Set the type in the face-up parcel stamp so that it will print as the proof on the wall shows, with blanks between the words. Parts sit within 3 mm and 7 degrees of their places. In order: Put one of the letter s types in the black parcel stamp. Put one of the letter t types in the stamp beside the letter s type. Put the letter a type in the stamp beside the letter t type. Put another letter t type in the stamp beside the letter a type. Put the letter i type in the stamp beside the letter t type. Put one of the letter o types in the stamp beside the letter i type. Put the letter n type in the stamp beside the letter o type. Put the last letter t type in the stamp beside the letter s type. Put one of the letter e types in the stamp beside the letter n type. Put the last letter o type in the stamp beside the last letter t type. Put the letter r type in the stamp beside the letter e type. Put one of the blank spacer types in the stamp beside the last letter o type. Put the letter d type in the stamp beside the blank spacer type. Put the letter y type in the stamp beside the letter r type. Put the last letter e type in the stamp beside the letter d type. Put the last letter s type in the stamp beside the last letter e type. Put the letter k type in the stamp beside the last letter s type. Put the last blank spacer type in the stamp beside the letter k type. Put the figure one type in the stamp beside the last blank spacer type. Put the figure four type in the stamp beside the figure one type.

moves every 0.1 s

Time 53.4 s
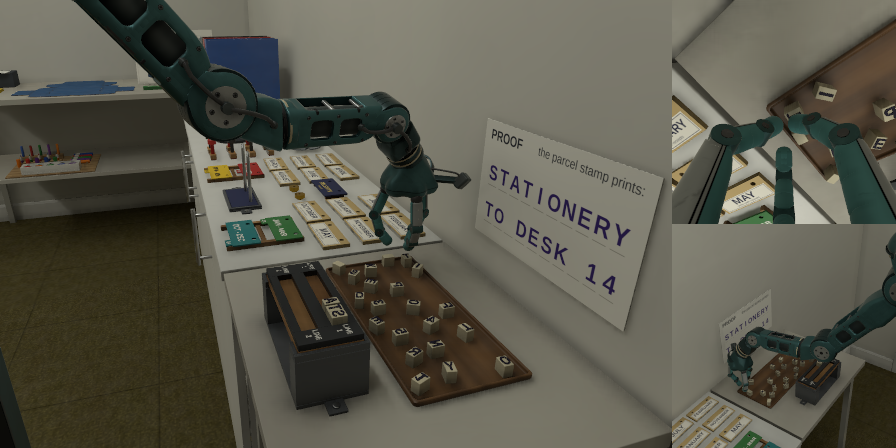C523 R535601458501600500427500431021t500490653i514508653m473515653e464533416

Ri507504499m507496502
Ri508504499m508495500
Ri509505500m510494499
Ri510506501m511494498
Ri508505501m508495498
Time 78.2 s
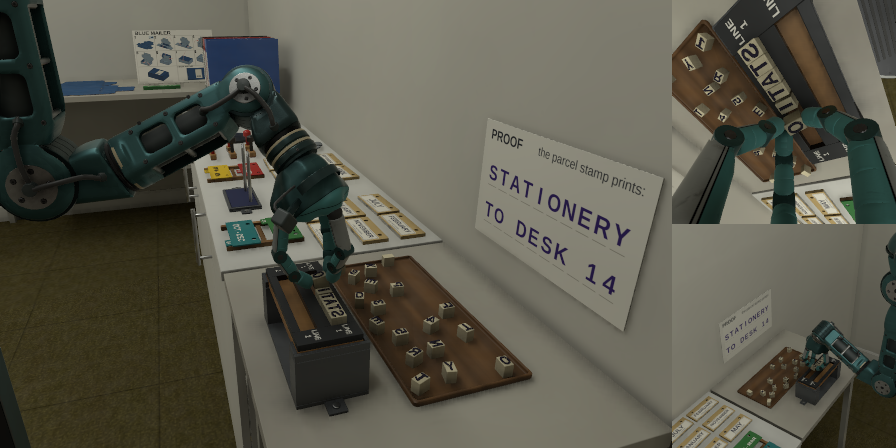C523 R500585397519598504429511570014t500492653i525514654m492504652e415550392

R499504499
R499502499500500501500
R499501500499500504500
R503502500496500512500
R506504500494500518500
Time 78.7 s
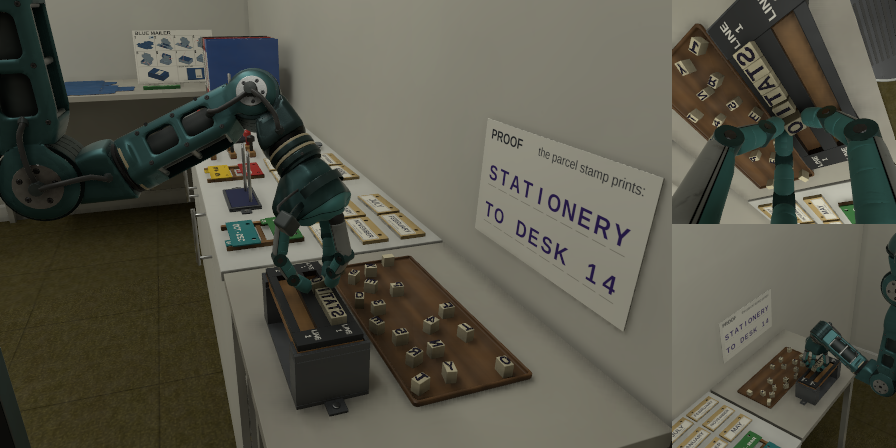C523 R500587397512599501429508570014t500492653i525514654m492504652e419550393

R506504499495500514500t500500499i497498498m501500500
R503503498498500506500i495497498
R501502497i494496498m502499500
R501501496t500502500i493496498
Rm503498499
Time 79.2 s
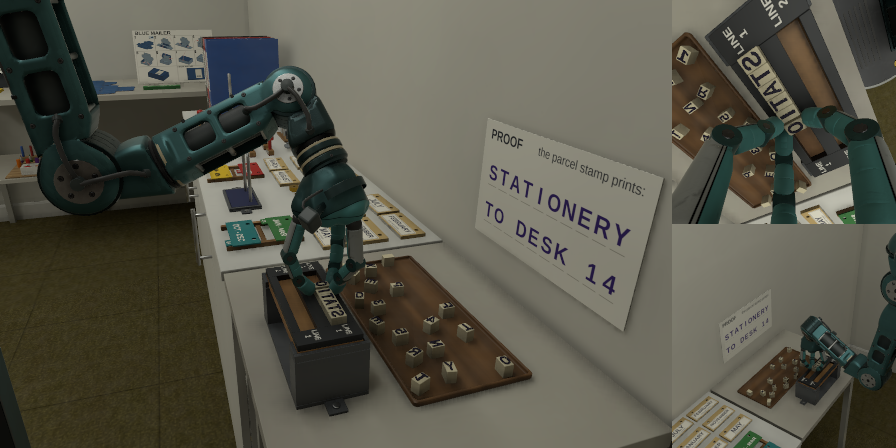C523 R501588396499600497428502569015t500491652i525514653m492505653e428550395

Rt500503500
hold
hold
Rt500497499i504502500m498501500
hold
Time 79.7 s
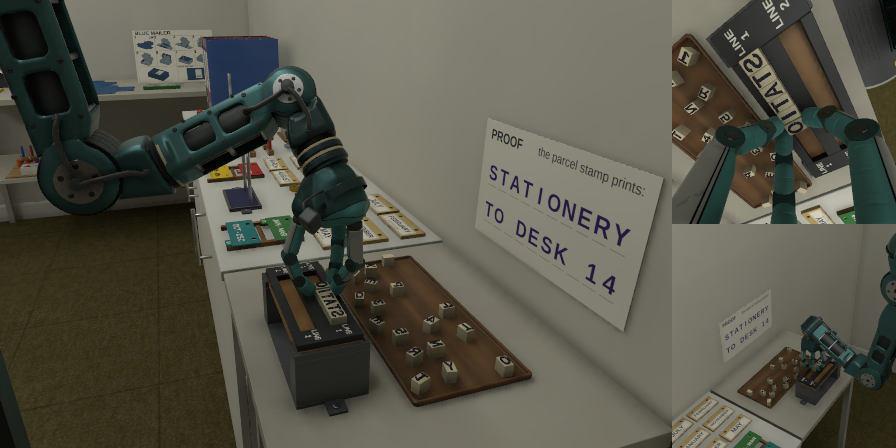C523 R501588395499600497428502570015t500491653i525515653m492505653e428550395

Rt500497499i503502499
Ri504502499
Rt500501500i504503500
Ri502501501m498501500
hold
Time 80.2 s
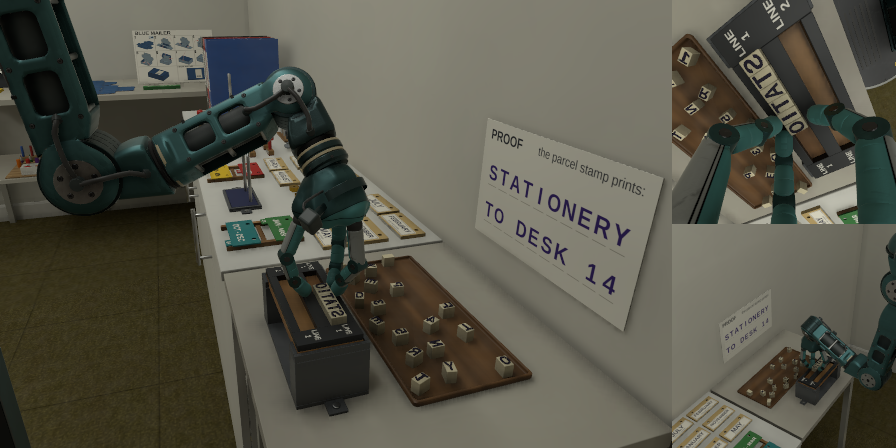C523 R501588395500600497428502569021t500489652i530518653m491505652e427550395

hold
R500500500i499499501
Ri498499501
Rt500501501i498499501
Rt500502501i498499501
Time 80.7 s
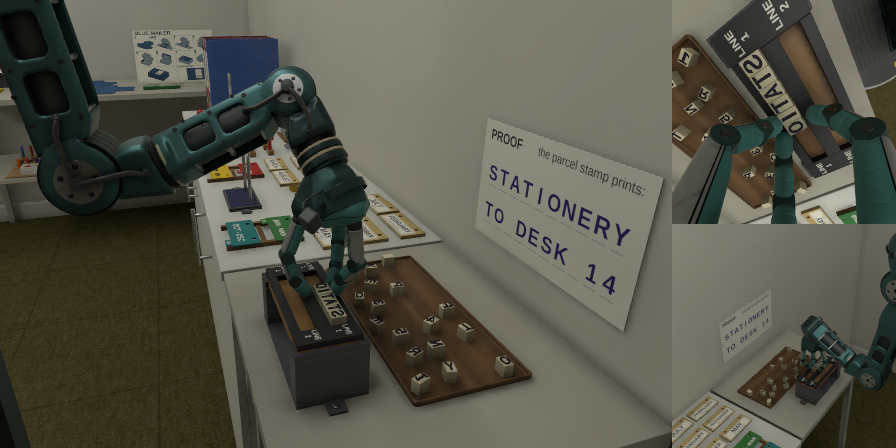C523 R501588395499600497428502569021t500489653i529517654m490506653e428550395

R501499500i498499500
R502491500t500502499i498499499
R505481500500500500500t500501499i500500499
R517476499499500501500t500499499i501501499
R532480498498499503500
